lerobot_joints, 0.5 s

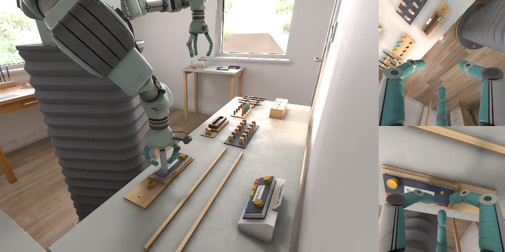R joints 73 45 -127 119 -149 67 23, 323 -233 49, 0 0 -100, -65 -76 0, 34, tips 0 -25 132, 22 12 132, -22 13 133. L joints 105 59 -101 123 -116 106 -99, 405 282 354, 0 0 -100, -62 -78 0, 75, tips 0 46 146, 39 -23 146, -39 -23 146. Torso joints 485. Base. Camera 485 -775 460, -12 90 -43, 99 12 -3
{"right_j1.pos": 73.2, "right_j2.pos": 44.7, "right_j3.pos": -126.8, "right_j4.pos": 119.3, "right_j5.pos": -148.6, "right_j6.pos": 67.3, "right_j7.pos": 23.3, "right_grip.pos": 24, "right_thumb_x.pos": 0.0, "right_thumb_y.pos": -25.4, "right_thumb_z.pos": 132.2, "right_index_x.pos": 21.6, "right_index_y.pos": 12.0, "right_index_z.pos": 132.1, "right_middle_x.pos": -21.5, "right_middle_y.pos": 12.5, "right_middle_z.pos": 132.5, "left_j1.pos": 105.4, "left_j2.pos": 59.1, "left_j3.pos": -101.4, "left_j4.pos": 123.2, "left_j5.pos": -116.3, "left_j6.pos": 105.6, "left_j7.pos": -98.8, "left_grip.pos": 53, "left_thumb_x.pos": 0.0, "left_thumb_y.pos": 45.6, "left_thumb_z.pos": 146.3, "left_index_x.pos": 39.4, "left_index_y.pos": -22.7, "left_index_z.pos": 146.3, "left_middle_x.pos": -39.5, "left_middle_y.pos": -22.8, "left_middle_z.pos": 146.2, "t1.pos": 485.4, "forward.pos": 0.0, "left.pos": 0.0, "turn_left.pos": 0.0}

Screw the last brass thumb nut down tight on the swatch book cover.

{"right_j1.pos": 73.9, "right_j2.pos": 52.1, "right_j3.pos": -131.2, "right_j4.pos": 121.9, "right_j5.pos": -151.7, "right_j6.pos": 63.3, "right_j7.pos": -47.0, "right_grip.pos": 24, "right_thumb_x.pos": 0.0, "right_thumb_y.pos": -25.8, "right_thumb_z.pos": 132.1, "right_index_x.pos": 21.9, "right_index_y.pos": 11.5, "right_index_z.pos": 132.0, "right_middle_x.pos": -21.8, "right_middle_y.pos": 12.6, "right_middle_z.pos": 132.7, "left_j1.pos": 105.4, "left_j2.pos": 59.1, "left_j3.pos": -101.4, "left_j4.pos": 123.1, "left_j5.pos": -116.3, "left_j6.pos": 105.5, "left_j7.pos": -98.8, "left_grip.pos": 53, "left_thumb_x.pos": 0.0, "left_thumb_y.pos": 46.0, "left_thumb_z.pos": 146.3, "left_index_x.pos": 40.0, "left_index_y.pos": -22.9, "left_index_z.pos": 146.3, "left_middle_x.pos": -40.1, "left_middle_y.pos": -22.9, "left_middle_z.pos": 146.3, "t1.pos": 486.0, "forward.pos": 0.0, "left.pos": 0.1, "turn_left.pos": 0.0}
